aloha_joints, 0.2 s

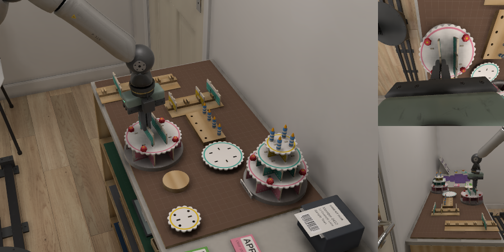R joints 5 37 -9 98 9 45 68, 577 -108 119, 3 0 -100, 100 8 3, 3. Torso joints 531. Base. Camera 268 -1200 1004, 30 73 -62, 93 -37 1
[0.083, 0.639, -0.161, 1.704, 0.149, 0.780, 1.178, 0.02, 0.531, 0.000, 0.000, 0.000]

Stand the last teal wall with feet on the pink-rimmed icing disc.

[0.090, 0.633, -0.155, 1.722, 0.156, 0.752, 1.169, 0.00, 0.531, 0.000, 0.000, 0.000]
